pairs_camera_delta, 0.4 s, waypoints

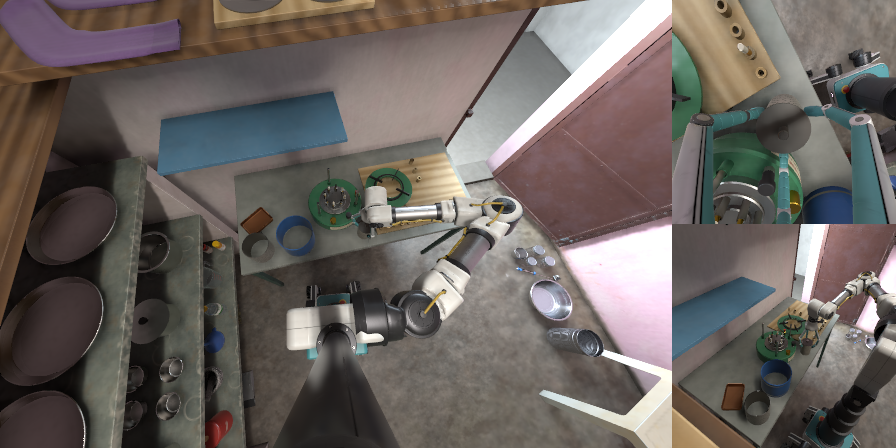R 143 16 1065, 1 36 93, -73 64 -24, 66, tips 0 -39 199, 35 20 199, -35 20 199. Base. Camera 1077, 0 -36 -93

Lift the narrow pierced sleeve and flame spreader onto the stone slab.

position x=+0 y=-9 z=-23 grip=+6 thumb thumb_x=+0 thumb_y=-3 thumb_z=+0 index index_x=+3 index_y=+2 index_z=+0 middle middle_x=-3 middle_y=+2 middle_z=+0 | base forward=+0 left=+0 turn_left=+0.0
